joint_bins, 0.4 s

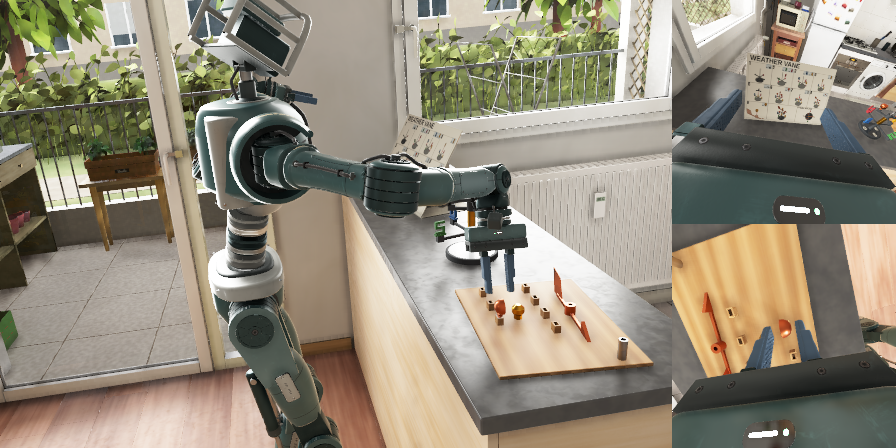R joints 89 65 -101 100 -105 92 139, 434 -413 91, -7 -31 -95, -98 22 0, 31. L joints -42 45 96 118 104 -73 159, 275 554 371, 95 -7 -29, -7 -100 -1, 110. Torso joints 483. Base. Camera -75 -1347 612, 19 92 -33, 97 -23 -9

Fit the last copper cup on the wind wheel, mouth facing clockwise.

117 124 125 123 122 117 131 72 128 128 128 128 128 128 128 255 128 128 128 128
